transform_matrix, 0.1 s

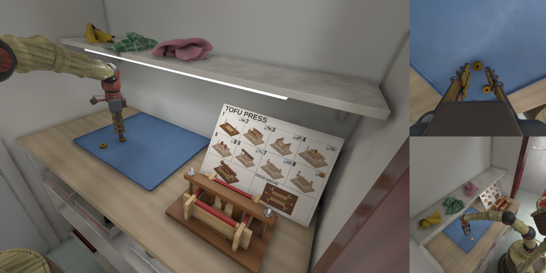R 589 350 55, 0 0 -100, -35 -94 0, 40. Base. Camera 263 -484 554, 64 56 -52, 69 -72 6
matrix: 0.938 -0.347 -0.002 0.589 -0.347 -0.938 -0.001 0.350 -0.002 0.001 -1.000 0.055; gripper: 0.040
base: 0.000 0.000 0.000

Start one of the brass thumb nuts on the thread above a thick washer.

matrix: 0.938 -0.347 -0.001 0.589 -0.347 -0.938 0.000 0.349 -0.002 0.000 -1.000 0.056
